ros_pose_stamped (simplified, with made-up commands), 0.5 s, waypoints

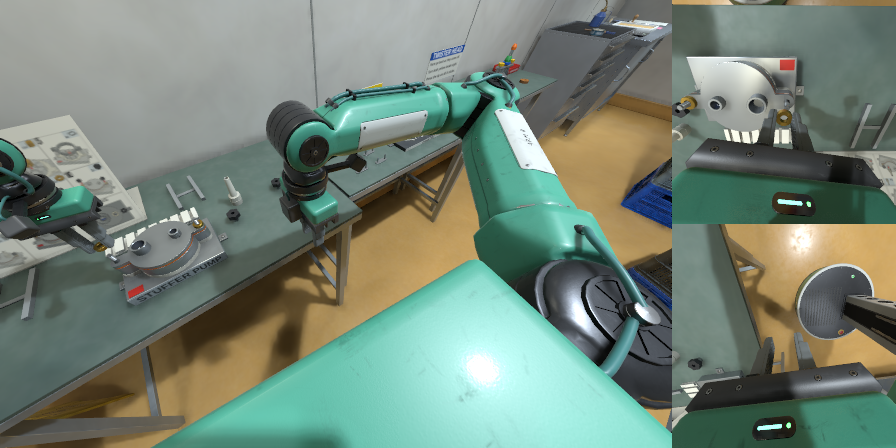R 387 -126 162, 0 0 -100, -99 -15 0, 30. L 586 269 142, 0 0 -100, 3 100 0, 22. Base. Camera 122 -35 523, 56 -31 -77, -48 -88 0
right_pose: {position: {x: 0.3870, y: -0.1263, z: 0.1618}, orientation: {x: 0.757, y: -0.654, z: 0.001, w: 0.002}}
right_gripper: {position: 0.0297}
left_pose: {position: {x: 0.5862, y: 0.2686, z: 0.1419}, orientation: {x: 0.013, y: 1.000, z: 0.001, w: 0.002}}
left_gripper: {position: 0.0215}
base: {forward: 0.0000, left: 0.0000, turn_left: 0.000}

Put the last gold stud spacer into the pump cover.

right_pose: {position: {x: 0.3876, y: -0.1267, z: 0.1611}, orientation: {x: 0.757, y: -0.654, z: 0.000, w: 0.002}}
left_pose: {position: {x: 0.5833, y: 0.2748, z: 0.1255}, orientation: {x: 0.012, y: 1.000, z: 0.003, w: 0.000}}
left_gripper: {position: 0.0002}
base: {forward: -0.0001, left: 0.0000, turn_left: 0.000}
